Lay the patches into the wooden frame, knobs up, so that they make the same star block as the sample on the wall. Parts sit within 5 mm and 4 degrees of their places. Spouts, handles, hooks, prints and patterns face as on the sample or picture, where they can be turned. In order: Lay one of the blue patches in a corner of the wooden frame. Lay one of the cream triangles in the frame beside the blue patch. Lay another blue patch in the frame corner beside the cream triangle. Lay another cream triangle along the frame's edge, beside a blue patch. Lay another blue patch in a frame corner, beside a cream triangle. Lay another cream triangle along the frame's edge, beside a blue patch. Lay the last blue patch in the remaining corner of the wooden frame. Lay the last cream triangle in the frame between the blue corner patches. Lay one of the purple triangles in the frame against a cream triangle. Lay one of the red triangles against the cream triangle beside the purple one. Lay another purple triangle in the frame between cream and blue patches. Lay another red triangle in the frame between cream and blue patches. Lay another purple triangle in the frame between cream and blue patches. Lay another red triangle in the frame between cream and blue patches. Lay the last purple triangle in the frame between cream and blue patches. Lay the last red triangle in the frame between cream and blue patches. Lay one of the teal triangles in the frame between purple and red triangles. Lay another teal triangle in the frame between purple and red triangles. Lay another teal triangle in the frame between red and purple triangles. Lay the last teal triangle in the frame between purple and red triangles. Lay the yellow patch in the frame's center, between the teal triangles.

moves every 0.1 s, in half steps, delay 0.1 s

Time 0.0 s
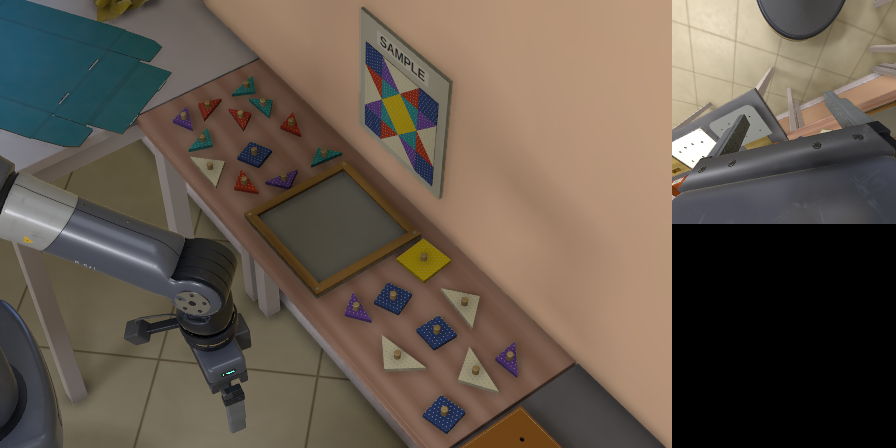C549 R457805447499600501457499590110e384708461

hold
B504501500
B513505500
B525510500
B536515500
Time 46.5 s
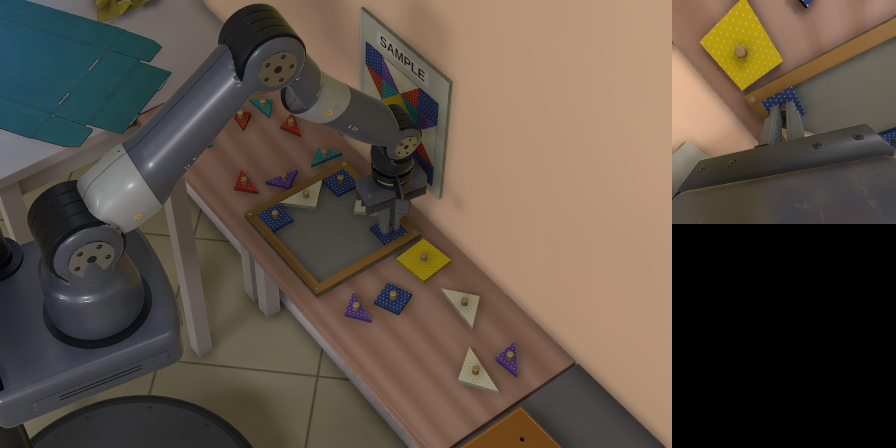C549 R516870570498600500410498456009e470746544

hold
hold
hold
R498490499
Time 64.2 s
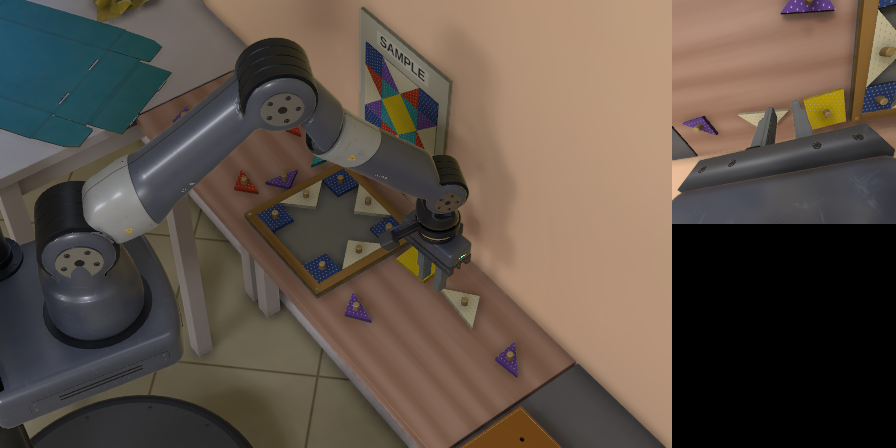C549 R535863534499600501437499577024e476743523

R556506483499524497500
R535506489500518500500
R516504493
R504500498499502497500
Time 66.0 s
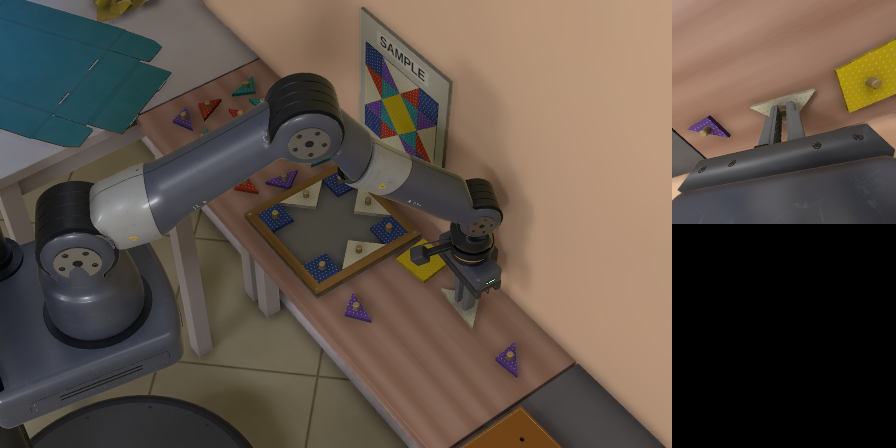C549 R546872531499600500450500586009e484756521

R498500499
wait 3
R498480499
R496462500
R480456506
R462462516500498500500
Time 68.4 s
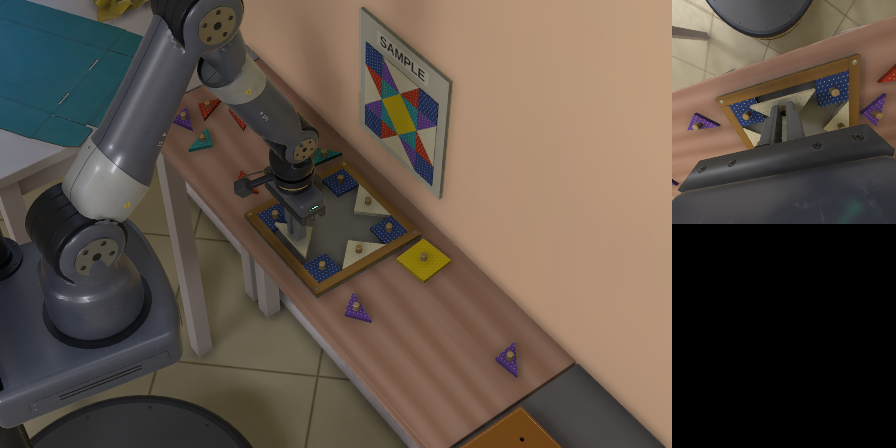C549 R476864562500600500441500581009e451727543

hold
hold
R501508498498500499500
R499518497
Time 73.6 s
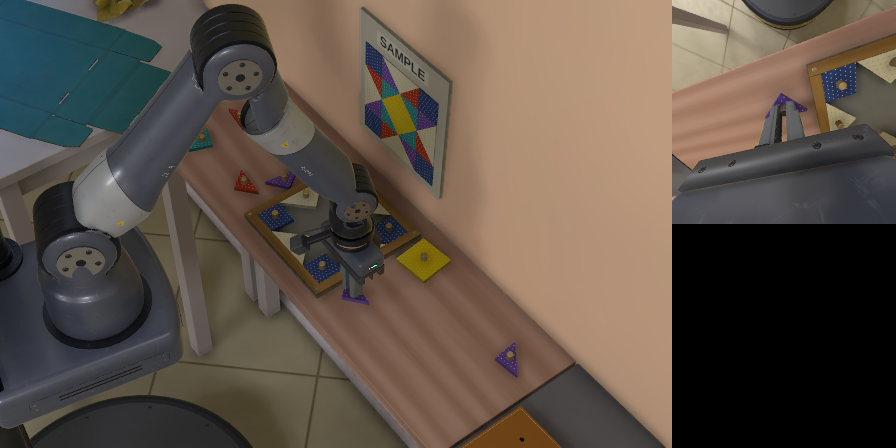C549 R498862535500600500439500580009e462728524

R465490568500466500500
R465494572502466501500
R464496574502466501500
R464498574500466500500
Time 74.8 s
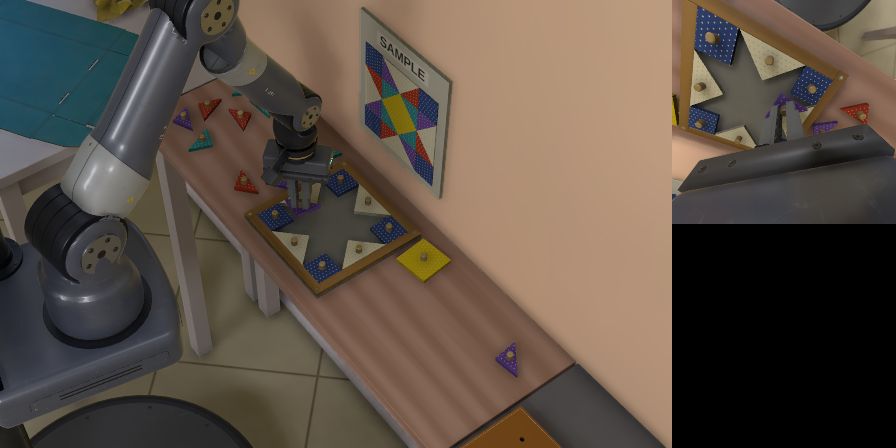C549 R477863579500600499401500517009e449730550

R494502510
hold
hold
hold
R501510498
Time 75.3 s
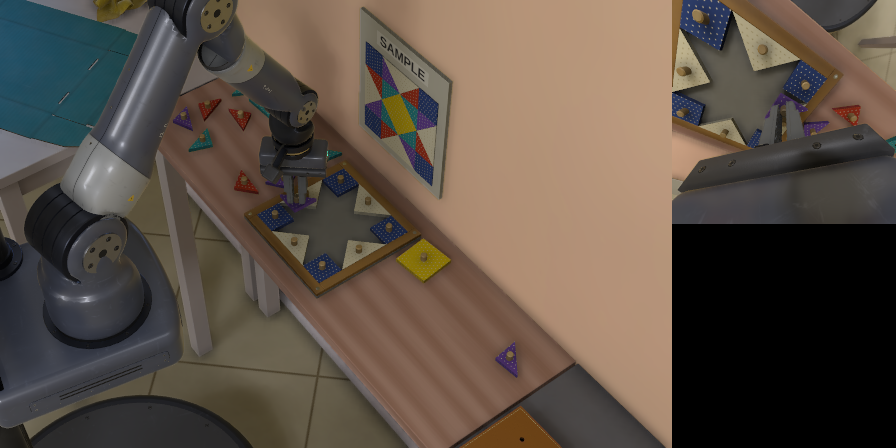C549 R476864581500600500400500510009e448731553

R501520498501498498500
R498520499
R498516499
R499512497
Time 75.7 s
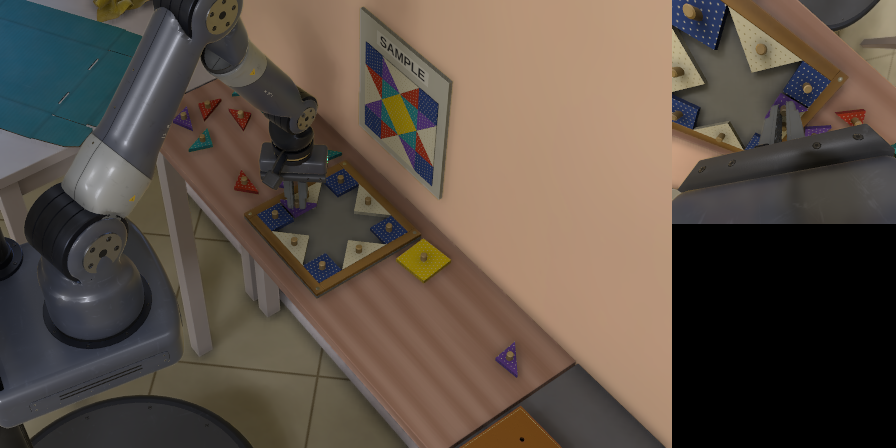C549 R476868581500600500400500509009e449733554

R499510497
R496508500
R493504503
hold
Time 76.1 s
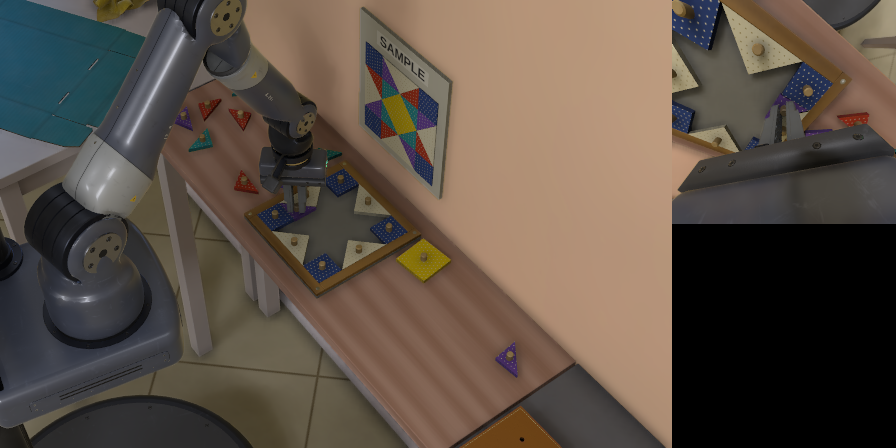C549 R476870582500600500400500509009e450734555

R498500499
hold
hold
R498500499500500500510
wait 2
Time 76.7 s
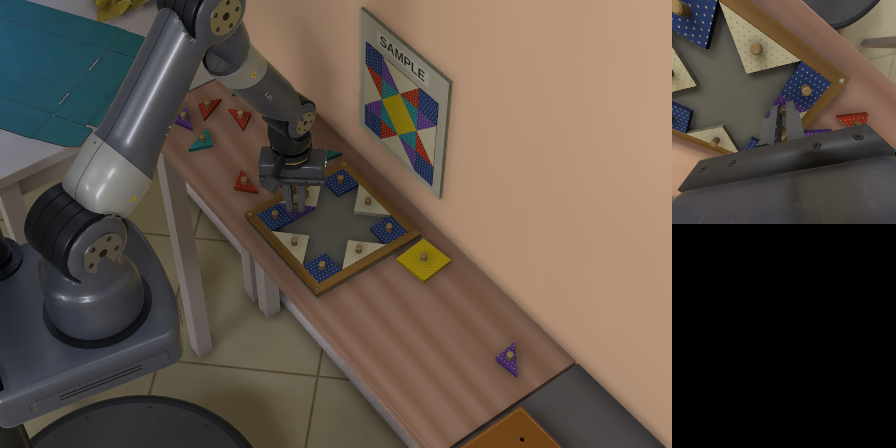C549 R475870582500600500400500509013e450735556

hold
R499490497
R499476497
R496468507
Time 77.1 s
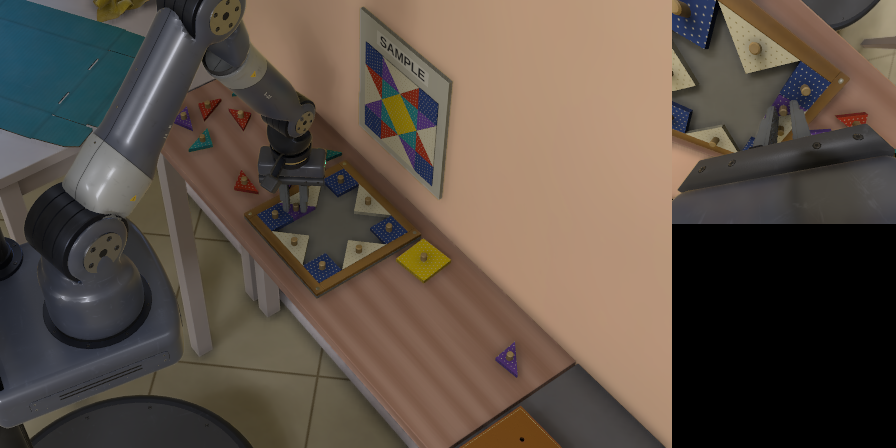C549 R475869582500600500400500509019e450734556

R489468521500502500500
R480474539500502500505
R471482558
R466488573502502501500
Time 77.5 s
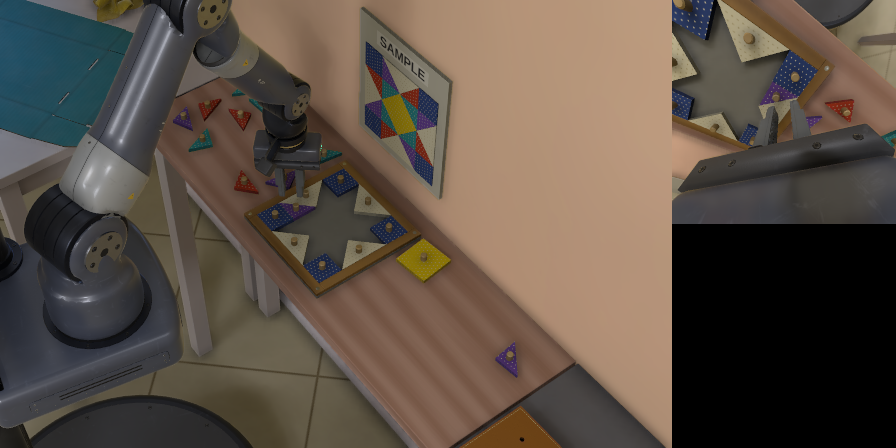C549 R473863587500600500400500510024e445731555

R461494582
R459496585500502500500
R458498587
R461498586502502501500
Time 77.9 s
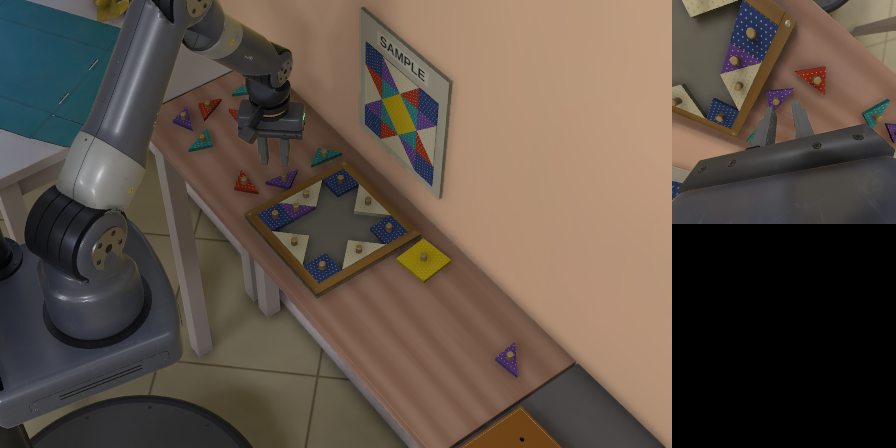C549 R465862604500600500401500511024e439734563

R460500583
R459502585502502501500
R460504583500502500500
R462506580500502500500
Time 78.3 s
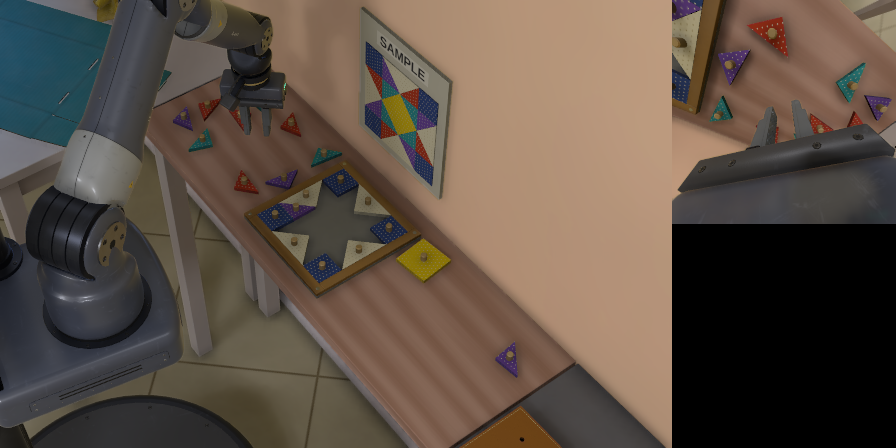C549 R456862624500600500401500513024e433740573

R466508570
R472508556502502501500
R481506538
R489504521
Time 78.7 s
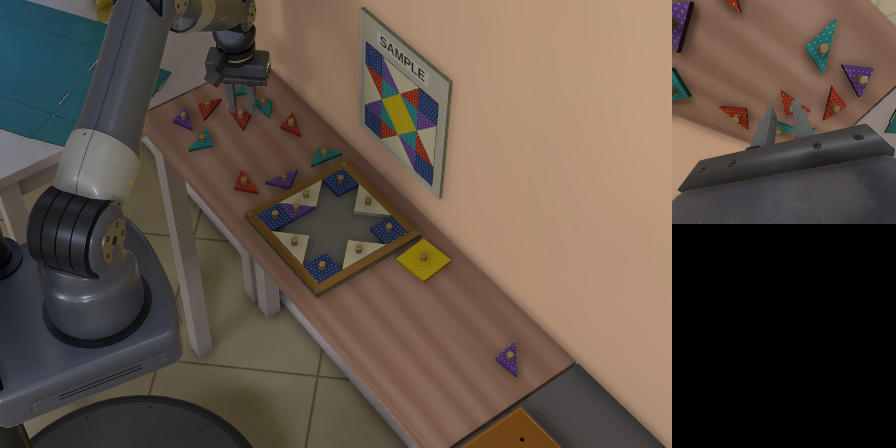C549 R449864640500600500401500514024e429748581

hold
hold
hold
hold
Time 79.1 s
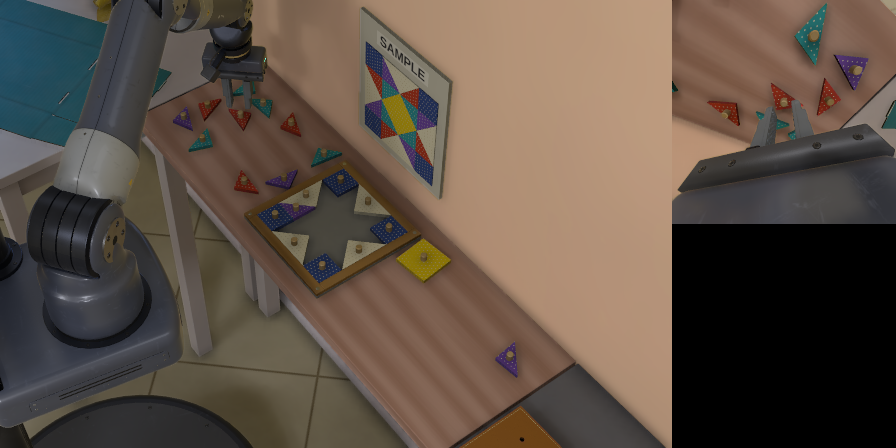C549 R448865643500600500401500514024e428750582

R500514500
R498528499
R499530497
R499524497500500500476
R499514497
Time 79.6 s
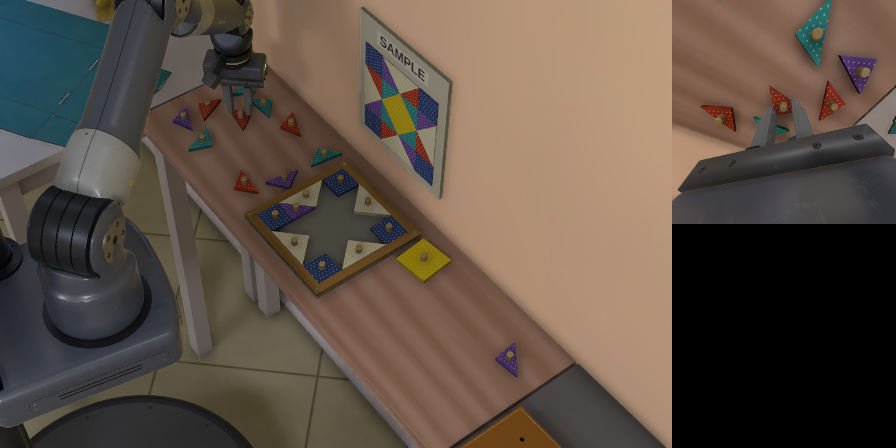C549 R448870643500600500401500514024e429753584

R500504500
hold
R499500497
hold
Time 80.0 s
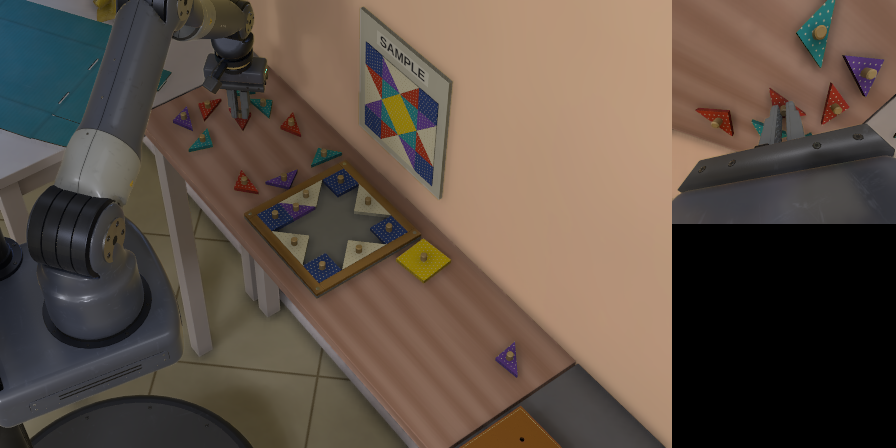C549 R448872643500600500401500514009e429754585

hold
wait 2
R499480497
R500462496500502500500
R510456485501506498500
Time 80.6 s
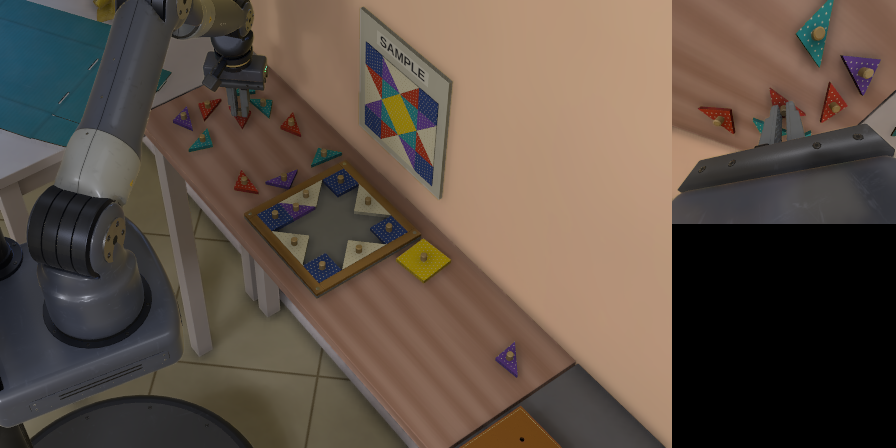C549 R448869643500600500401500514009e429753584

R521464470500512500500
R536472454500516500500
R547482440500520500500
R553490429500524500500
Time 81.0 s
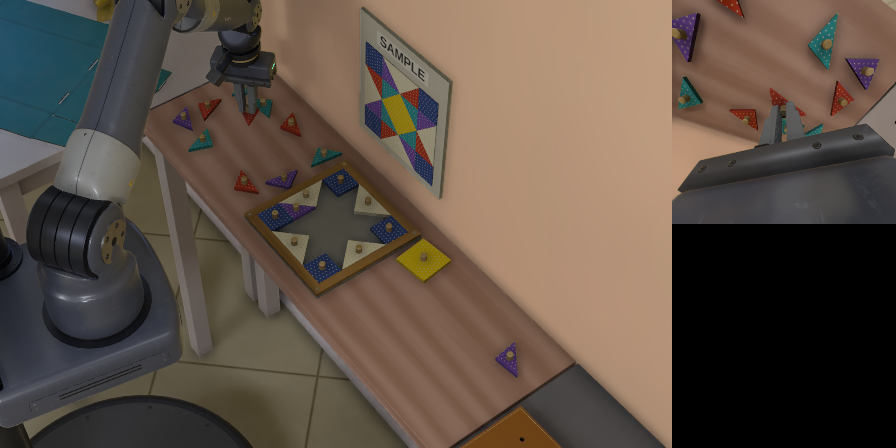C549 R454862635500600500403500524009e431746579

R558494425500524500500
R560496422500522500500
R559498424500522500500
R556500424498522499500
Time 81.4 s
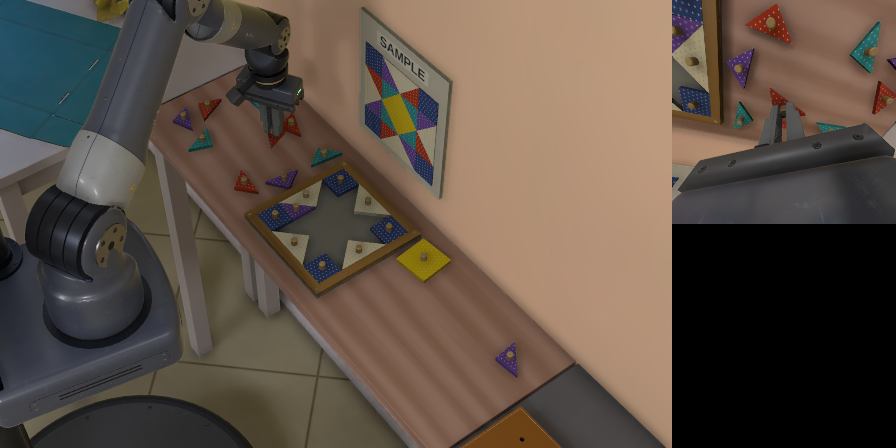C549 R466861619500600500409500541009e438740570

R559500421498522499500
R559502424500522500500
R557504427500522500500
R552506431500522500500
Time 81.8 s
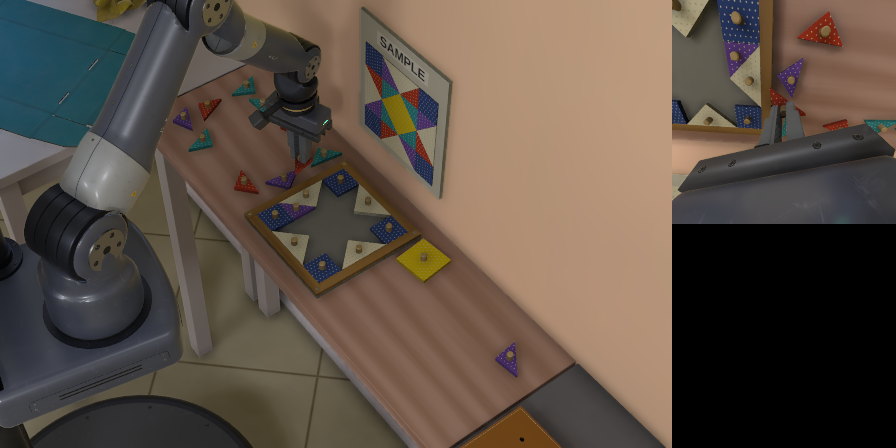C549 R480862601500600500418500558009e448737561

R546508437500522500500
R533508455500520500500
R521506470498516499500
R510502485
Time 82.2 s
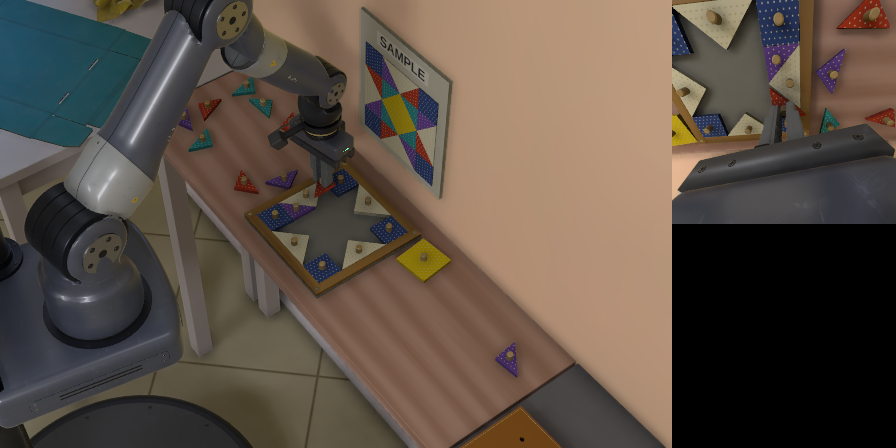C549 R488864591499600500427499568009e452737556

hold
hold
hold
R498510499
R498520499
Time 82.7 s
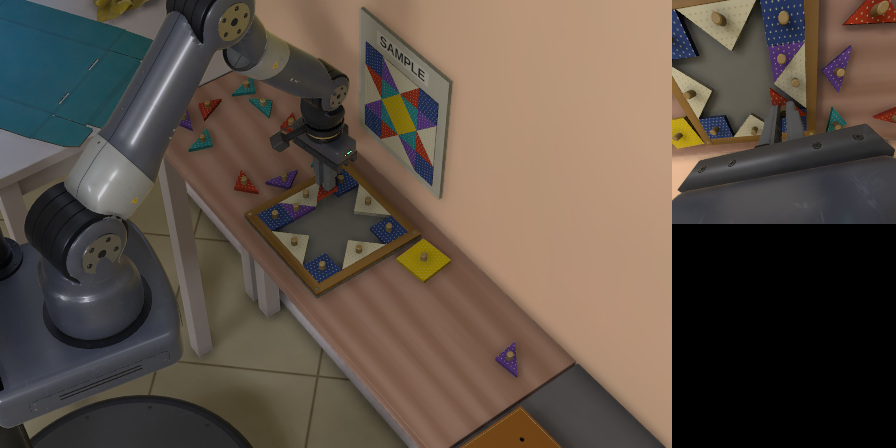C549 R489864590500600499428500570009e453737556

R498520499
R499516497
R499512497
R500508500
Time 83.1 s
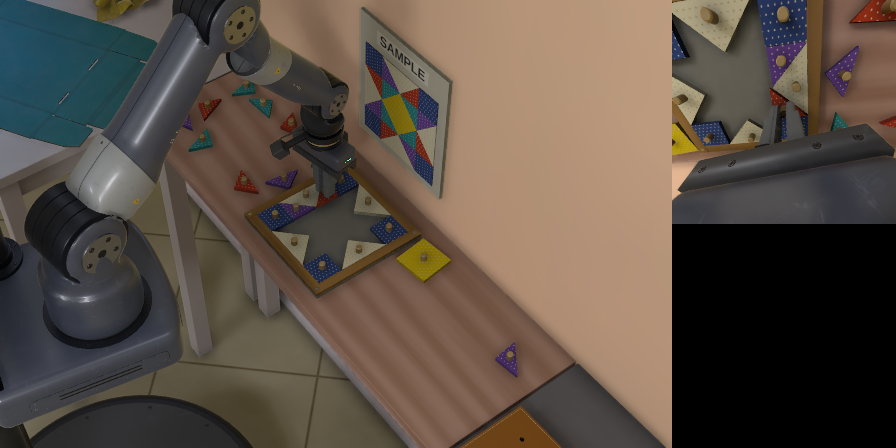C549 R488869590500600499428500570009e455740557

R498506503
R497504505
R498502503
hold
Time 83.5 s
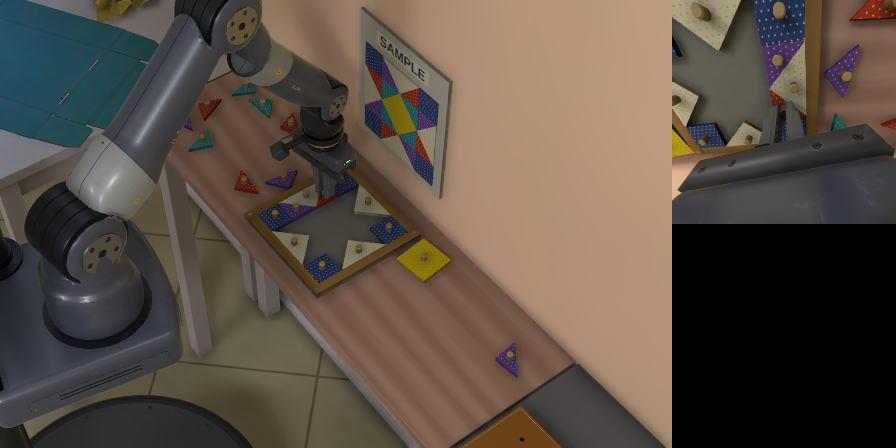C549 R488870591500600499428500570009e455741558

hold
R498500499500500500510
hold
hold
hold
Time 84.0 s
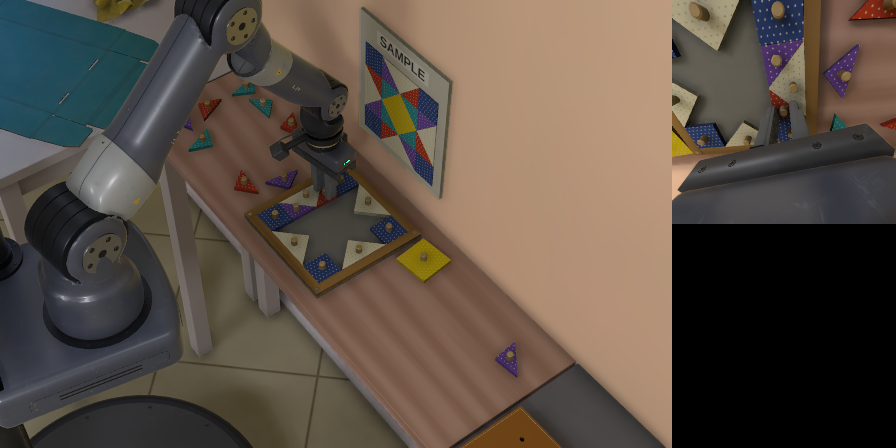C549 R488870591500600499428500570019e455741559

R499490497
R499476497
R491468504
R477468514
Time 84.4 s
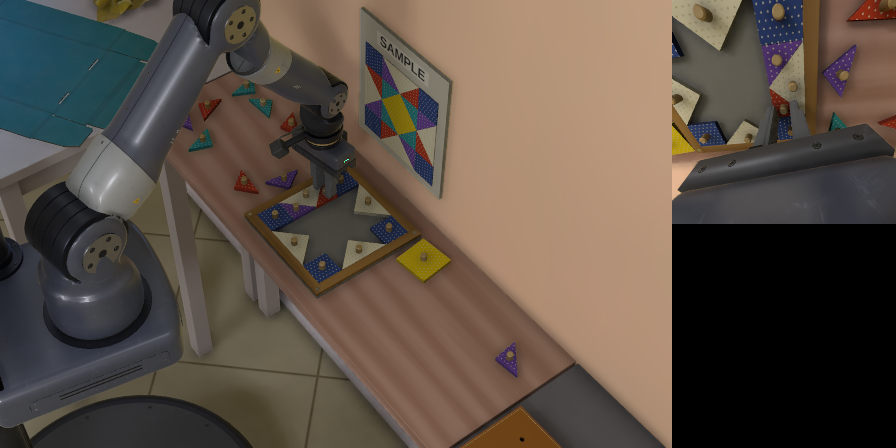C549 R488868591500600499428500570019e454740558

R459474529500500500505
R441482541
R428488552
R420494556502498501500
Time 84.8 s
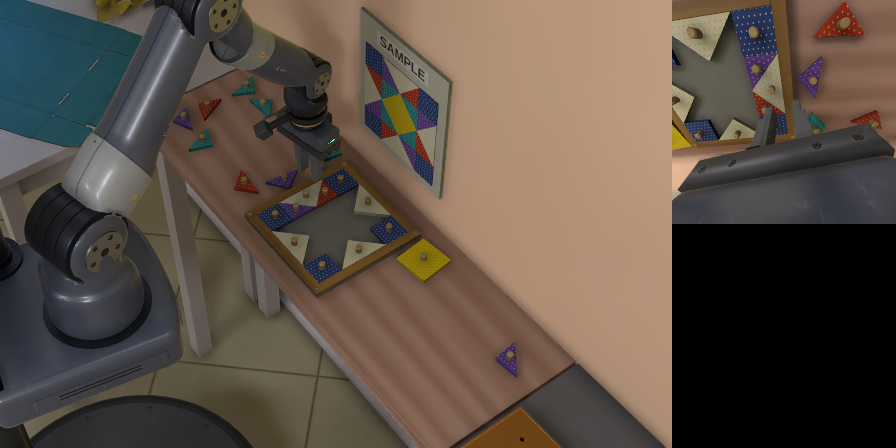C549 R478862599500600499428501570024e445735561

R415496560
R415498560
R417498561
R416498559
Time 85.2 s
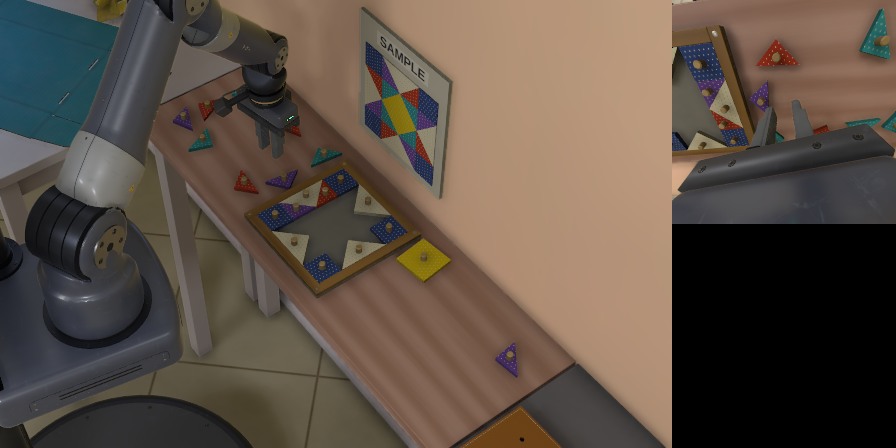C549 R462862611500600500428500569024e437736567

R416500559
R415500560502498501500
R415500560
R415502560
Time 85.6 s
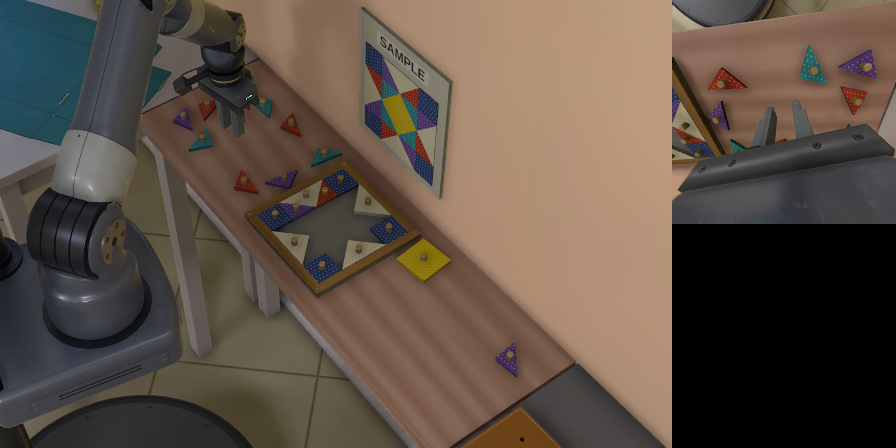C549 R444862625500600500427500569024e426738574

R423506556
R429508550
R442508540
R460506527500498500500
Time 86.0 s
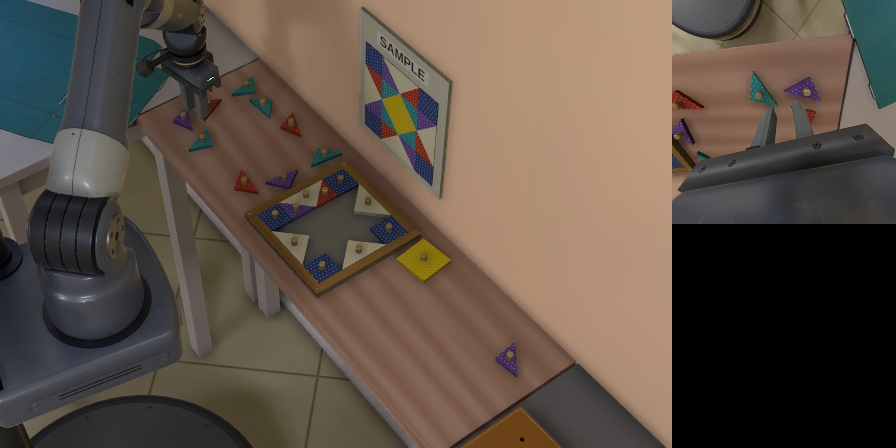C549 R426864638500600500427500568024e417743580

R479504515
hold
hold
hold
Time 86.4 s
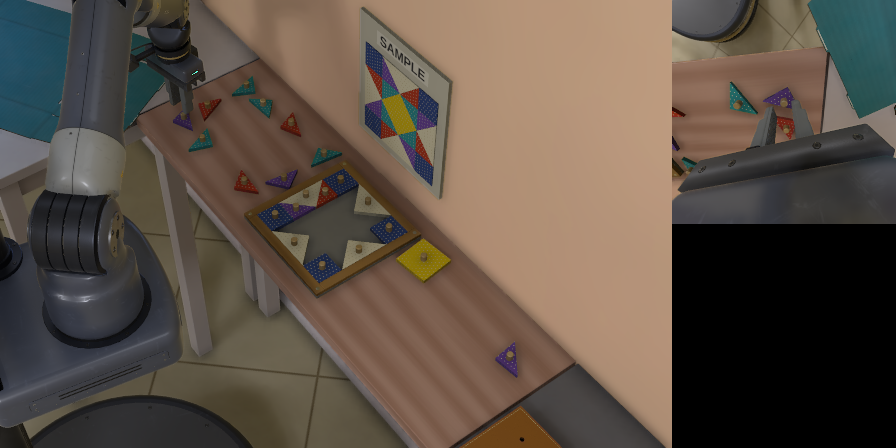C549 R421865642500600499427501568024e413746583

hold
hold
hold
R501498498
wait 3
R499514497
R499528497
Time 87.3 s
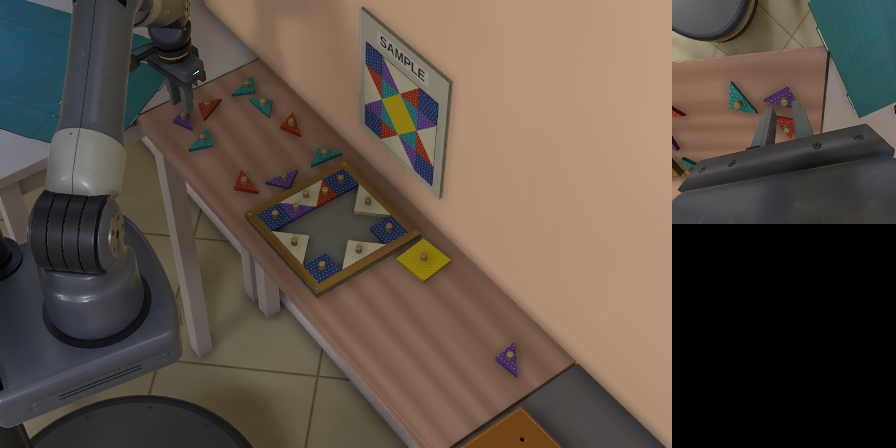C549 R421866642500600500426500568024e414747583

R498530499
R498522499502500501476
R501514498
R501506498
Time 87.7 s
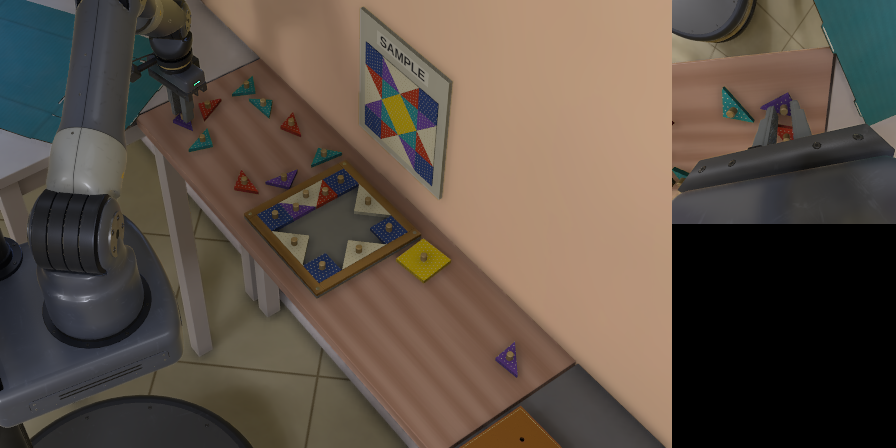C549 R421871642500600500426500568016e414749585

hold
hold
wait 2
R499480497
R502462497
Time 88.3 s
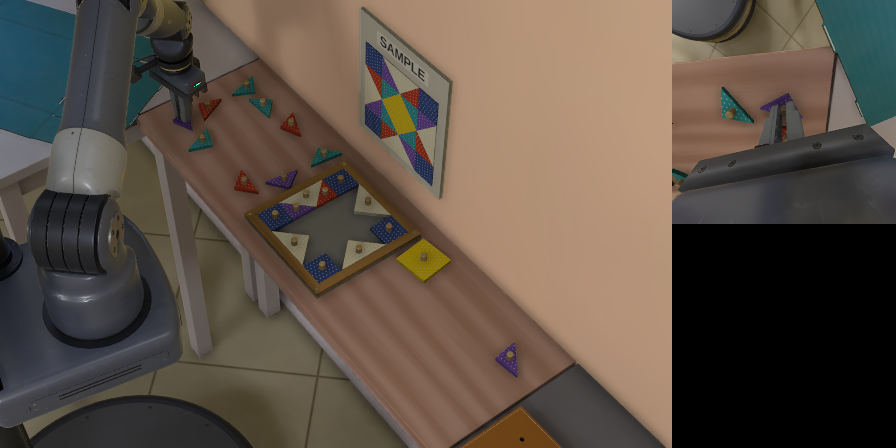C549 R421871642500600500427500568009e414750585

R515458488501502498500
R531464477500506500500
R553472464500510500500
R569482453500512500500
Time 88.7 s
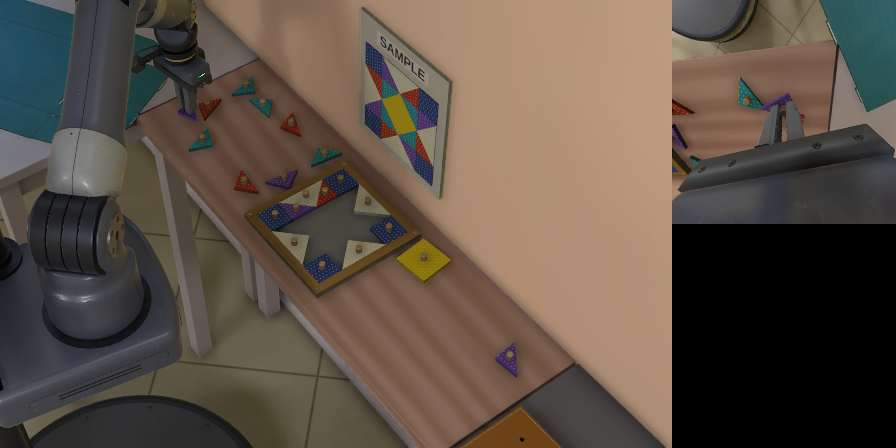C549 R426863639500600500429500570009e415744581

R578490447500512500500
R583494443498512499500
R585496440498512499500
R587498439500512500500
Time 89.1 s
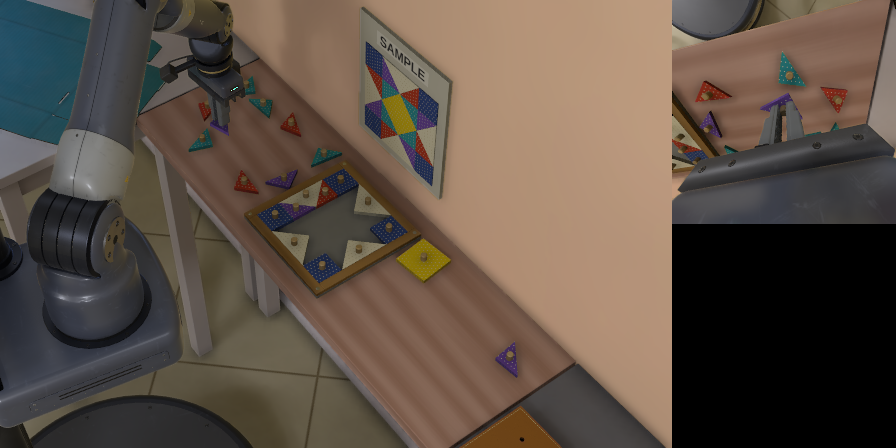C549 R443861627500600500435500576009e424739575

R585500442500510500500
R586498441500512500500
R584498441498512499500
R585498442499512497500
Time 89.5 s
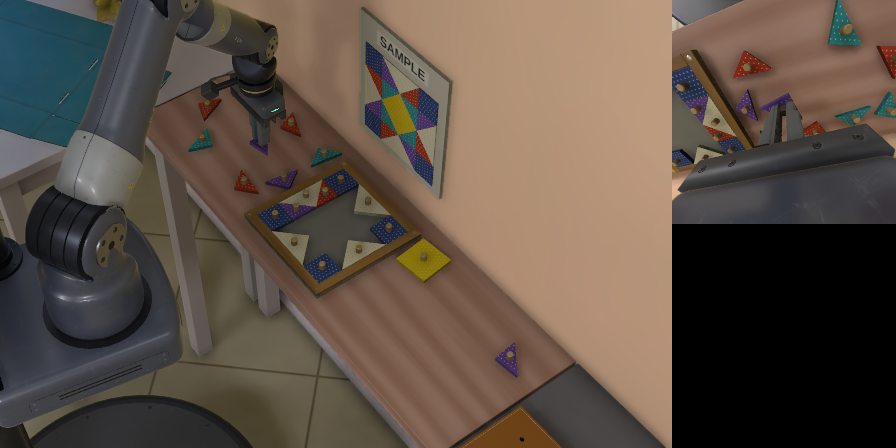C549 R462861614499600500443499582009e436736568

R586500441501512498500
R585500440500512500500
R585502440500512500500
R584504441498512499500
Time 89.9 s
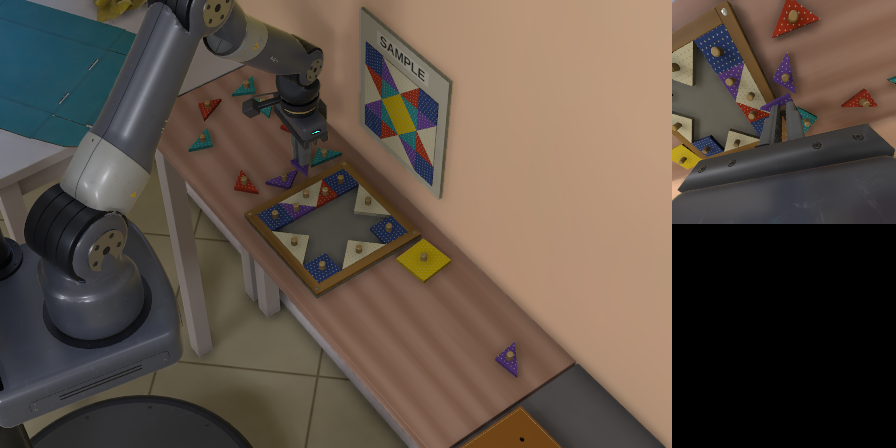C549 R481861601499600500450499587009e446736561

R576506446498512499500
R566508454500510500500
R547508466500508500500
R528506477501508498500
